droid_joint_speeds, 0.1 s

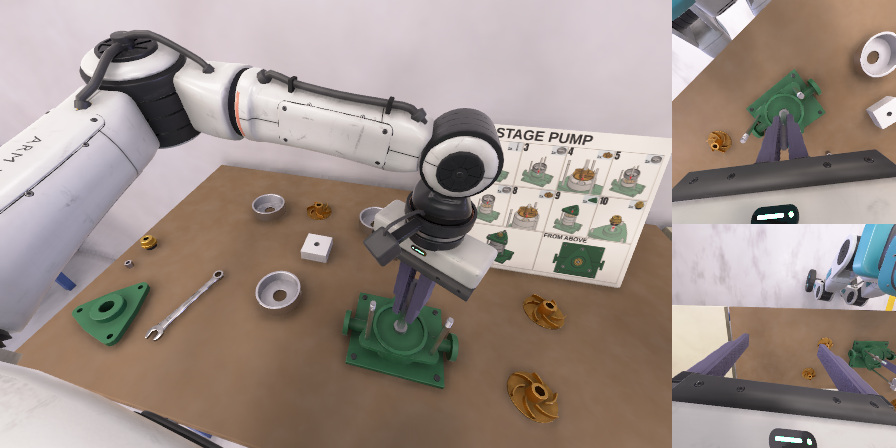R joints 16 109 19 110 -57 114 -152, 284 -421 315, 0 0 -100, 0 100 0, 128. L joints 103 15 -97 103 102 -84 64, 384 5 111, 0 0 -100, 39 92 0, 11. Torso joints 356. Base. Head 21 43. Camera 148 30 481, 69 26 -68, 36 -93 0

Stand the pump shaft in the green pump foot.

[0.00, 0.00, 0.00, 0.00, 0.00, 0.00, 0.00, 0.00, 0.00, 0.00, 0.00, 0.00, 0.00, 0.00, 0.00, 0.76, 0.000, 0.000, 0.000, 0.00, 0.00, 0.00]
